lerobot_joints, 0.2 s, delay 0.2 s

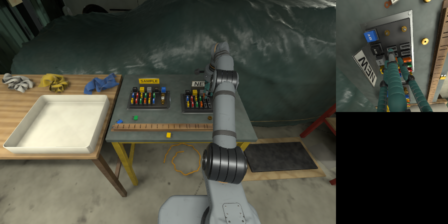R joints -2 11 67 32 -25 90 25, 755 -75 85, 10 0 -99, -86 -50 -9, 34. Torso joints 783. Base. Head 0 49. Camera 18 169 755, 66 0 -75, 0 -100 0
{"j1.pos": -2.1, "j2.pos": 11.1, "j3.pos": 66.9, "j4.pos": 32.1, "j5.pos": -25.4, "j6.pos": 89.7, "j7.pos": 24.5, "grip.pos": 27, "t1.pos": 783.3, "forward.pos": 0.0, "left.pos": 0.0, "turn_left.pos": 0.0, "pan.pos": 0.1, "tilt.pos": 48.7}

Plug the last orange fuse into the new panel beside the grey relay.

{"j1.pos": -2.0, "j2.pos": 11.8, "j3.pos": 66.7, "j4.pos": 33.1, "j5.pos": -24.2, "j6.pos": 89.1, "j7.pos": 23.6, "grip.pos": 20, "t1.pos": 783.3, "forward.pos": 0.0, "left.pos": 0.0, "turn_left.pos": 0.0, "pan.pos": 0.1, "tilt.pos": 48.7}
